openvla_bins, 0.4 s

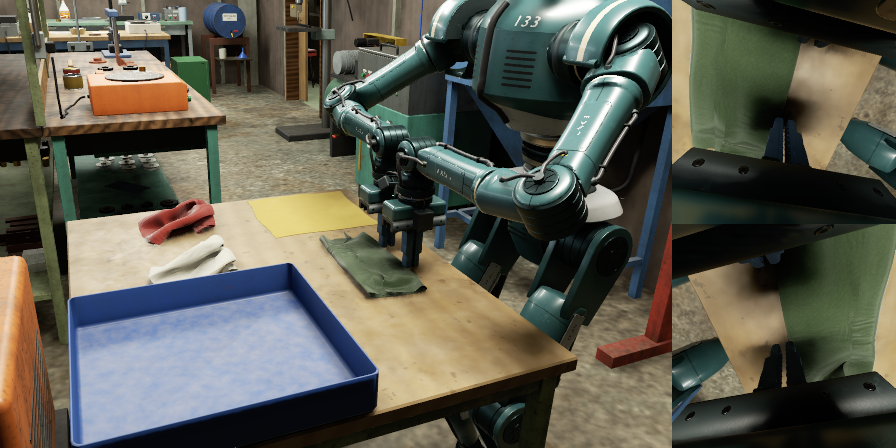R 105 33 1261, -1 92 38, -92 15 -37, 7. L 143 69 1166, -2 93 37, 92 -12 36, 5. Base. Camera 518, 2 -93 -37

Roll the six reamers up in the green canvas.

125 112 124 127 127 130 102 128 116 119 128 127 128 103 128 128 128
